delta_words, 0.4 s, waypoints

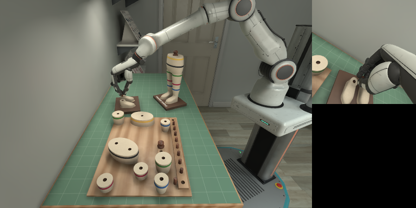R -185 380 795, -7 100 0, -100 -7 4, 0, tips 22 56 176, 34 73 178, 9 77 177, -15 61 80, -31 59 72. Base. Camera 492, 0 50 87, 100 -1 0

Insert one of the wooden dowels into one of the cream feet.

R right 1 down 3 near 2 cw 1t500508497i499496499m500494497r500500500l501500501 B500500500
